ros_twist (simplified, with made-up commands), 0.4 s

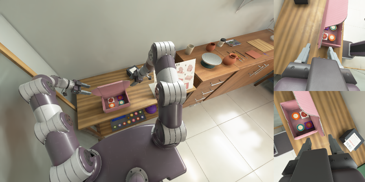R 539 -171 968, 32 47 -82, 94 -24 23, 60. L 576 179 963, 1 -64 -77, -100 -1 -1, 60. Base. Head -20 56. Camera 12 -24 1637, 52 -19 -83, -34 -94 0

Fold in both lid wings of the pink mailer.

right_twist: {linear: {x: 0.082, y: 0.005, z: -0.013}, angular: {x: 0.36, y: 0.49, z: 0.60}}
right_gripper: {position: 0.060}
left_twist: {linear: {x: 0.001, y: 0.000, z: 0.000}, angular: {x: 0.00, y: 0.00, z: 0.00}}
left_gripper: {position: 0.060}
cmd_vel: {linear: {x: 0.000, y: 0.000}, angular: {z: 0.000}}
head: {pan: 0.00, tilt: 0.00}
